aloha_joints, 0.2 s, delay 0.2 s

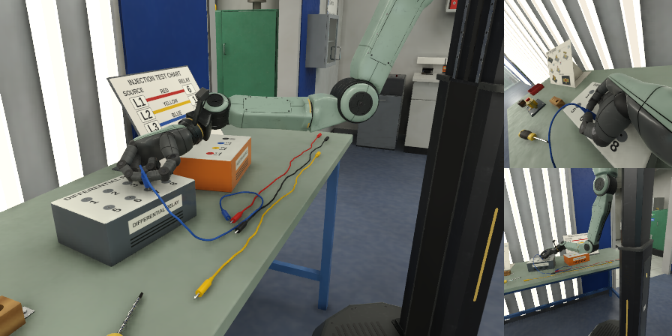R joints 1 15 78 53 -50 10, 713 182 115, 11 86 -50, 99 -14 -3, 0, tips 23 44 128, 25 67 130, 8 54 76, -14 52 68. Torso joints 755. Base. Camera 584 905 400, -11 -93 -34, -99 12 0
[0.016, 0.263, 1.360, 0.933, -0.865, 0.180, 0.00, 0.023, 0.044, 0.128, 0.025, 0.067, 0.130, 0.008, 0.054, 0.076, -0.014, 0.052, 0.068, 0.755, 0.000, 0.000, 0.000]

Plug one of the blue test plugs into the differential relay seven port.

[0.034, 0.260, 1.387, 0.878, -0.903, 0.195, 0.00, 0.026, 0.062, 0.119, 0.030, 0.046, 0.114, 0.008, 0.053, 0.076, -0.014, 0.052, 0.068, 0.754, 0.000, 0.000, 0.000]
